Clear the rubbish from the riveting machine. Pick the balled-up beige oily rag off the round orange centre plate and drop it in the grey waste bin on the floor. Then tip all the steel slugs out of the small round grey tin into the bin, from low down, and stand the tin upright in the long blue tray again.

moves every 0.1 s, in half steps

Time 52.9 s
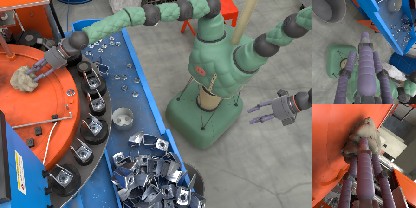C558 R387739430422539451529454416037e508718508 L613731384434575505425434495042e673652460

R505500504500500500490
R505500504500500500490
R503500503500500500490
R503500503500500500490
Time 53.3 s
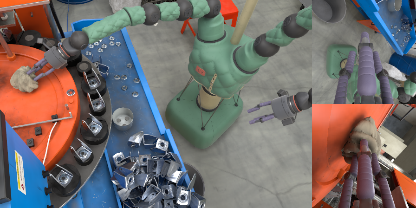C558 R387739430422539451529454416029e508717509 L613731384434575505425434495042e673652460

R504500501500500500490
R504500501501500498490
R504500501501500498490
R503498503500500500490
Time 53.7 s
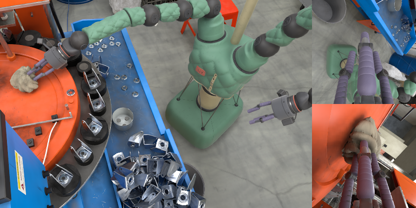C558 R387739430422539452529454416026e508718508 L613731384434575505425434495042e673652460

R506488505500500500490
R508476507500498500490
R512456508500500500490
R513440509500500500490
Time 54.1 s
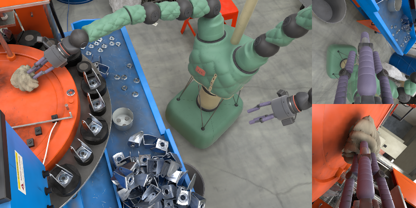C558 R388736430422539451529454416024e508716509 L613731384434575505425435495042e673652460

R513438509500500500490
R512448508498500499490
R509470505498500499490
R505482504500500500490
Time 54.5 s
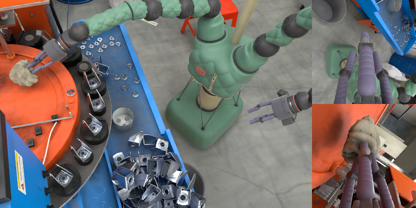C558 R389729431422539451529454416021e509711510 L613731384434575505425434495042e673652460

R505490504500500500490
R503494503500500500490
hold
hold
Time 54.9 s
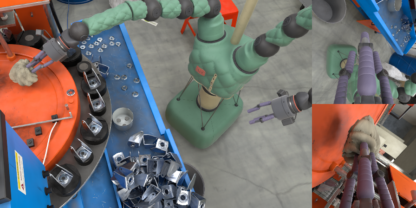C558 R389728431422539451529454416018e509712509 L613731384434575505425434495042e673652460

hold
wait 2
R505498504
hold
R505498507
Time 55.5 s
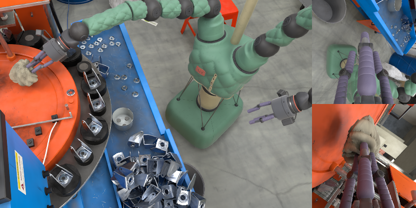C558 R389728431422540451529454416018e509711509 L613731384434575505425434495042e673652460

hold
hold
hold
hold
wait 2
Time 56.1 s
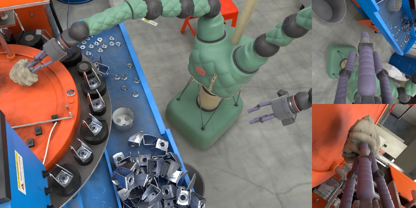C558 R389728431422540451529454416018e509710510 L613731384434575505425434495042e673652460

R510488504
R519478506498498499500
R532460509498496496500
R548444515498494493500
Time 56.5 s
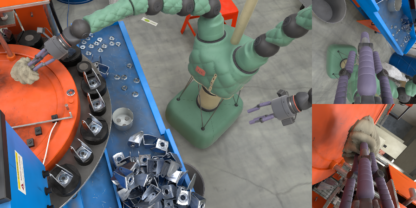C558 R392725432423540450530453417018e510705512 L613731384434575505425434495042e673652460

R569428518498494490500
R589420522499492486500
R609422523500490484500
R627432525500488482500
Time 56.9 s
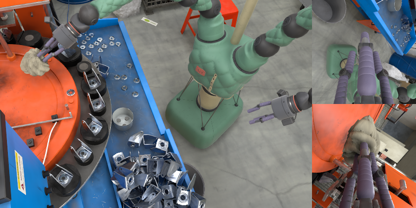C558 R406713435428544447530450418018e516686521 L613731384434575505425434495042e673652460

R638450524501488480500
R648462525503486479500
R655474523506486478500
R658478523504484480500
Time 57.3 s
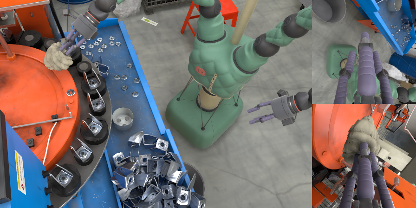C558 R426707438436551443530448420018e528669534 L613731384434575505425434495042e673652460

R659484521503484481500
R659488519503484481500
R655496513504484483500
R655506505504484483500
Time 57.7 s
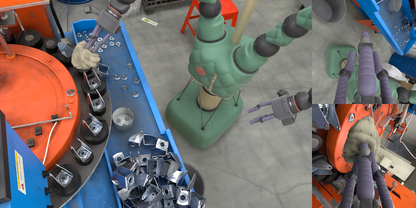C558 R454705441447558439532447422018e539658545 L613731384434575505425434495042e673652460

R651520494506484484500
R651534485507482482500
R649546478509482484500
R646554473510480482500
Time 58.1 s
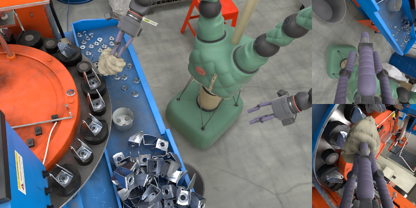C558 R478711439458565437534447423018e547654551 L613731384434575505425435495042e673652460

R645558470510480482500
R645560467510480482500
R647560468510480485500
R647560468512478486500
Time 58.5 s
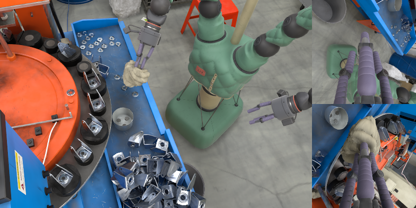C558 R501721433471572437538448423018e551653550 L613731384434575505425434495042e673652460

R645558470512478486500
R644558469513478488500
R644558469513478488500
R644560469514478491500
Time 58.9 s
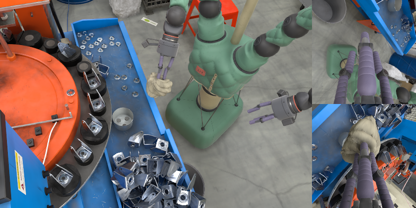C558 R524730428483578440544451425018e553652546 L613731384434575505425434495042e673652460

R638564469514480491500
R631572468514482491500
R618584465516484490500
R608594461519486490500
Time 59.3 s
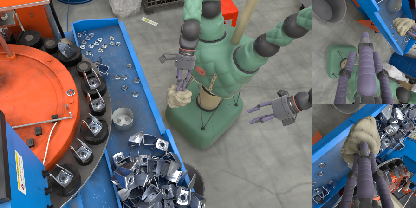C558 R545743422493584446549456425018e556653536 L613731384434575504425434495042e673652460

R595606458519488490500
R586614456519492490500
R579622455521494491500
R578624453519496493500
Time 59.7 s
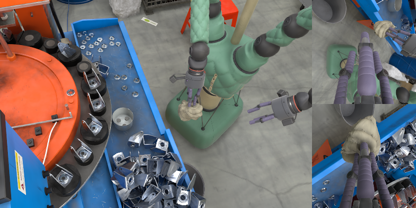C558 R559762415499590456550462422018e557659518 L613731384434575504425434495042e673652460

R575626454518496494500
R576624452515496495500
R573624452515498495500
R575624454514498493500e529580385
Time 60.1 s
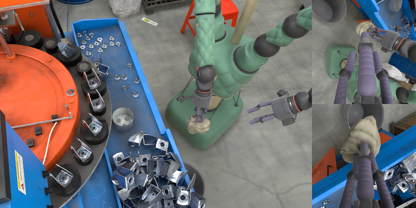C558 R571782406503594465551469420018e561670499 L613731384434575504425434495042e673652460

R573624452512500495500
R570624450511500496500
R560624449508502497500
R547622446505506497500
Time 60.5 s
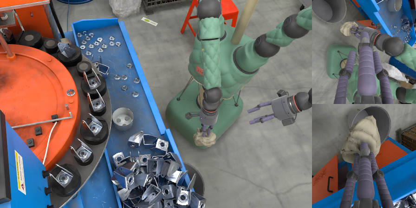C558 R582803398505596472550473418018e567684482 L613731384434575504425434495042e673652460

R524622442501512496500
R504620435500516494500
R481620430497520495500
R462620425494524495500
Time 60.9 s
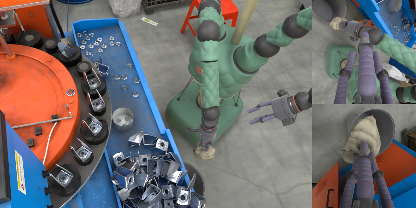C558 R583824387505596473542473413018e570704470 L613731384434575504425434495042e673652460

R452620421491528495500
R446618422488530495500
R446614422484530497500
R445608426481528497500
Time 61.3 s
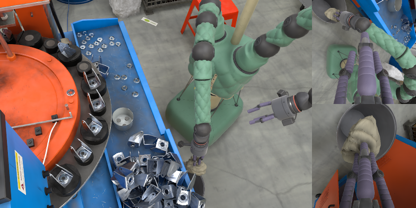C558 R576843375503594467527467409018e569728463 L613731384434575504425434495042e673652460

R453594435483524498500
R459578446483522498500
R470554461487516499500
R478534473490512499500
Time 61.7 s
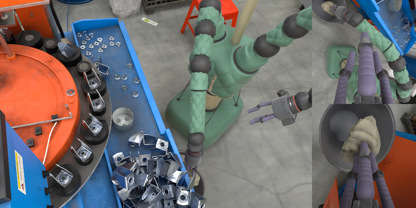C558 R570857366500592460516460410018e570749463 L613731384434575505425434495042e673652460

R485514484
hold
hold
hold
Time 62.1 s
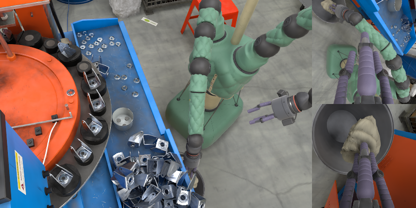C558 R569858365500591458515459410018e571754463 L613731384434575505425434495042e673652460

hold
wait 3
R497494500
hold
hold
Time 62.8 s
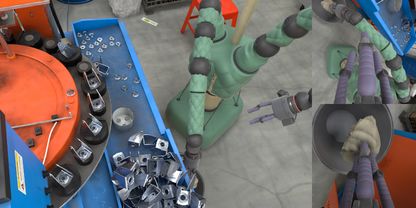C558 R568858364500591458515459410018e571754463 L613731384434575505425434495042e673652460

hold
hold
R500494503499502502540
R499490504499502502540
R499484513500502500540
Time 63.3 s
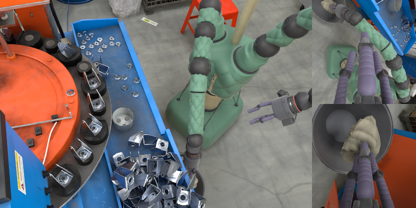C558 R568858364499591458514459410018e571754463 L613731384434575505425434495042e673652460

R500476524505502497540
R503462545511504494540
R506448569516506490540
R510426596525508487540
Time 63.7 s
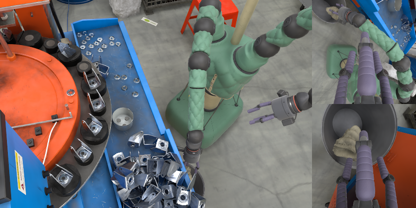C558 R568853370501592462511462408062e568744463 L613731384434575505425434495042e673652460

R511410618529510485540 L499496504
R512398635531514482500 L491500508502500501500
R515392645531516482500 L480504511
R515388648530518484500 L459512517506502502500
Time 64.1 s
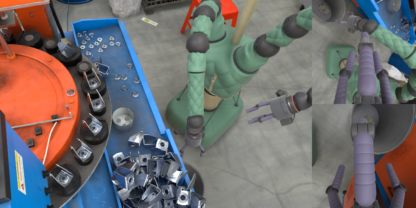C558 R570839389506597476502476403102e561719468 L612731384434575505425434495042e673652460

R513388649529518485500 L435520523509502502500
R510388647527520487500 L410532530512504505500
R506388646525522487500 L388538538513504506500
R495388644522526487500 L374546544516504506500
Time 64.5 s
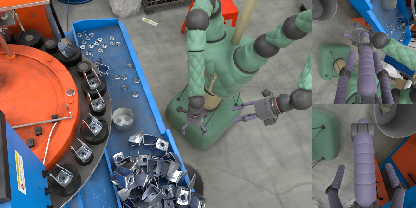C558 R572819415512599490488491401102e557697479 L597737389432573512426433492042e671654455

R479388638519530487500 L366548548516502506500
R460390632516536488500 L360550548516502506500
R442390625513542488500 L360550548515502505500
R426390619509546487500 L359550547513500503500
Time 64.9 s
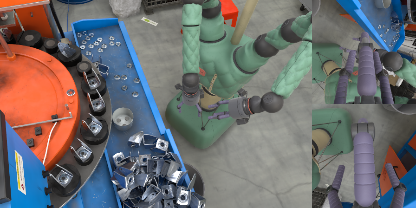C558 R566804433517598494471499404102e551679496 L577745395431570519428432487042e663657446

R416390615506550487500 L360550548511500502500
R410390613502554489500 L360550548511498502500
R407392613501556490500 L360552548510498501500
R406392612499560492500 L359552547510496501500
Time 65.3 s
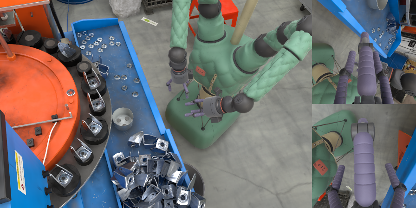C558 R550785453521597489442503419102e545666520 L552754403431568524428433482042e650662437

R406398612497560492500 L359552547508494499500
R404410610497562492500 L359550547507494501500
R402426610498564490500 L360552545506492500500
R397450609502566489500 L359552544504490501500
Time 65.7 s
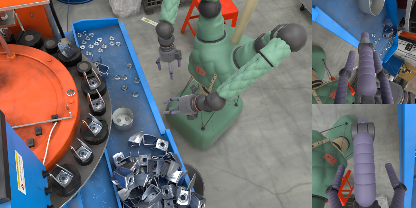C558 R537772468521596480420505440102e545658545 L532762409431568525428434478042e634669432

R394472607505566485500 L360554543504490501500
R393494605506566484500 L367556541504488501500
R394508601509564484500 L377556539504488501500
R406514590507558485500 L395552533503488500500
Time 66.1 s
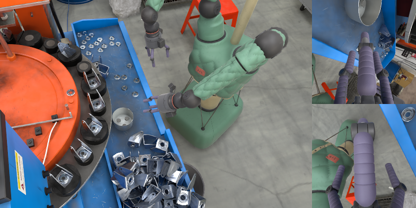C558 R518770487521595475404515476102e545657557 L507773417430567522429436471042e616677431

R420514577508548488500 L415546524503490500500
R440510557505536491500 L440536517502492501500
R460506540505524494500 L462524510502494501500
R479502521503514497500 L480512504
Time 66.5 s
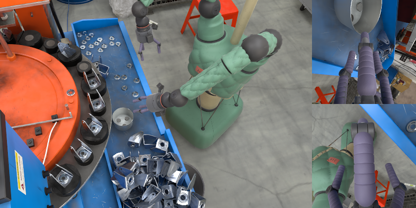C558 R508772496521594473402521496102e542658561 L497779420429567520430436468042e606684432

hold
hold
hold
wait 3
R504498498 L505496497
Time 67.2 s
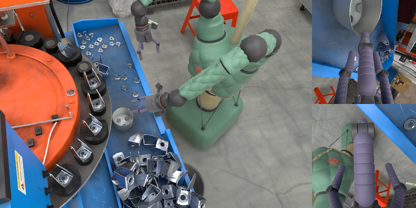C558 R507773496521594473402521498102e542659561 L497780420429567520431436467042e605685432

hold
L505496497
hold
R503496500
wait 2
L497502500
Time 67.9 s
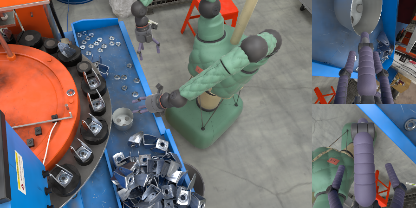C558 R508773496521594473402521498102e542659561 L497780419429567520431436467042e606685431

L490508502
L479520506500498500500
L468530509
L458540514
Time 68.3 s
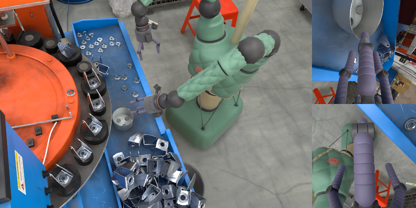C558 R508773496521594473402521498102e542659561 L494782420429567520431436467042e603687431

L453544512499498502500
L453544512
L457540510
L467528508
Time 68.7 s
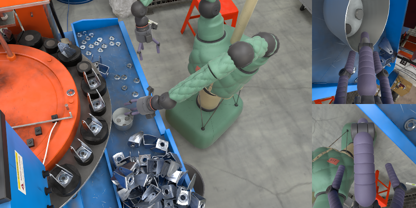C558 R508773496520594473402521498102e542659561 L487789421428567519431436466042e595695432

L479518506
L489508504
hold
hold
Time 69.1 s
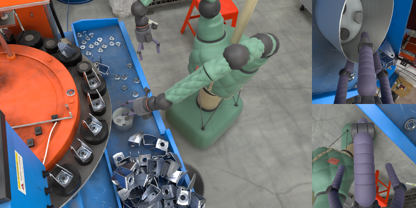C558 R508773496521594473402521498102e542659561 L483793422428567519431436466042e593698432

L503498500500500500460
L503496500500500500460
L503496500500500500460
L503496500500500500460
